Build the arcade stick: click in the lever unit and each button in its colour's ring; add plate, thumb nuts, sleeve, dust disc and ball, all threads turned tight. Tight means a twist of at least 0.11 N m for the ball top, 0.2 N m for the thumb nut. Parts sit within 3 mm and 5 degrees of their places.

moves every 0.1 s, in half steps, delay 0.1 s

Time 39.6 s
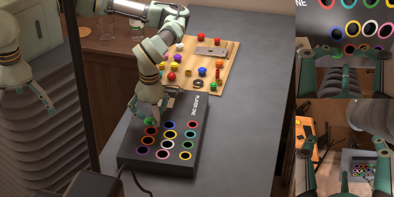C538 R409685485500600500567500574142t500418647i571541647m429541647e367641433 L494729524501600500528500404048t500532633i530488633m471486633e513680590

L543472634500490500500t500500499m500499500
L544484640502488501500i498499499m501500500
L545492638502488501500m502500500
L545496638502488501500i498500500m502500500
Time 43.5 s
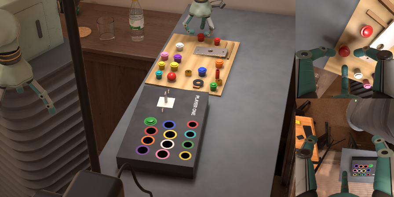C538 R410685486500600500567500574142t500418647i571541647m429541647e367641433 L544742671500600500565500424049t500532633i528484633m472484633e479654675

L502544504t500496500i495503500m504503500
L502550504
L500534503i495503500m505503500
Lt500498500i495503500m505502500
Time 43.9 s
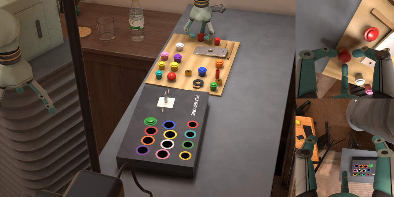C538 R410685486500600500567500574142t500418647i571541647m429541647e367641433 L545747672500600500565500424041t500529633i525486633m475486633e481656674

Lt500494500i495503500m505502500
Li495503500m505503500
L497494500i495503500m504503500
L497480498t500497500i495503500m504503500
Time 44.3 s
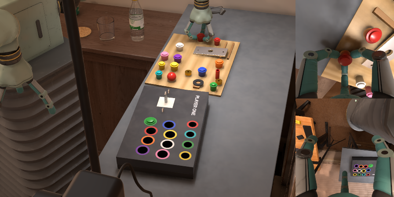C538 R410685486500600500567500574142t500418647i571541647m429541647e367641433 L545749672500600500565500424029t500523633i519489633m481489633e482656673

L494464488500502500500t500501499i499501499m501500499
L483444459500504500500t500499498i496502497m504502497
L472432425500506500500t500496497i493504494m507504495
L460432394500508500500t500494497i491505494m509505495
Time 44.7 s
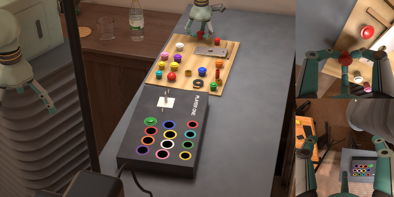C538 R410685486500600500567500574142t500418647i571541647m429541647e367641433 L544744669500600500564500423026t500523632i517490633m482490632e481655674

L454438376500510500500
L451450367500510500500e491490506
L451456364500512500500t500496499i494504497m506503497e500500500
L452462362500512500500i494503497m505502497
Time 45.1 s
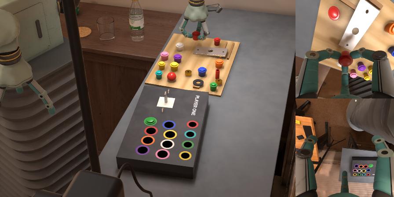C538 R410685486500600500567500574142t500418647i571541647m429541647e367641433 L537735650500600500560500420024t500522631i516491632m483491632e477650676

L450466361499512502500t500497499i495503498m505502498
L449468360499512502500i495503497
L449470360499510502500
L447472361500510500500
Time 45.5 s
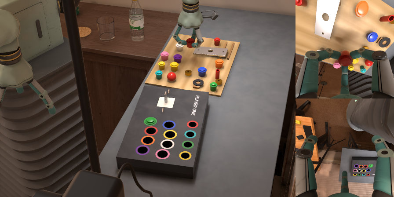C538 R410685486500600500567500574142t500418647i571541647m429541647e367641433 L530730628500600500554500416025t500523632i517491632m483491632e479651675

L449474360500512500500
L449476360498512499500
L449476360498512499500
L449476360500512500500
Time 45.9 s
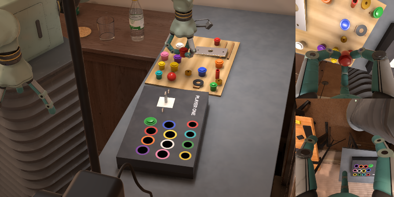C538 R410685486500600500567500574142t500418647i571541647m429541647e367641433 L522726605500600500549500413025t500523632i517491632m483491632e487657668

L449478360499512502500e578558401
L449478360499512502500
L449480360500512500500
L447482359500512500500
